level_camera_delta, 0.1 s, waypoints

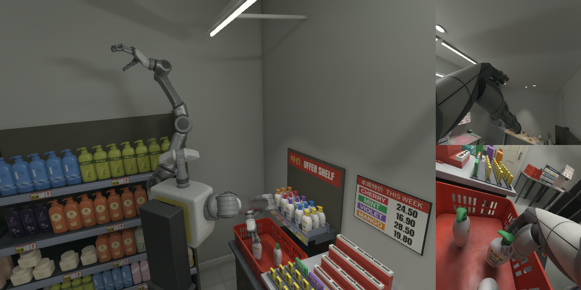R 202 1067 1372, 19 97 -13, -20 -9 -97, 18, tips 16 33 134, 26 67 136, 6 67 135, -11 47 60. L -512 -187 1269, -98 17 -11, 6 77 64, 104, tips 9 10 133, 25 -112 135, 6 -113 135, -11 -113 131. Base. Camera 1855, -2 25 97, 100 7 0

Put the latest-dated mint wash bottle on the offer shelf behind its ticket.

R499499500500501500486t502523492i498487496m500490496r500500500 L500500500499500500500 B500500501
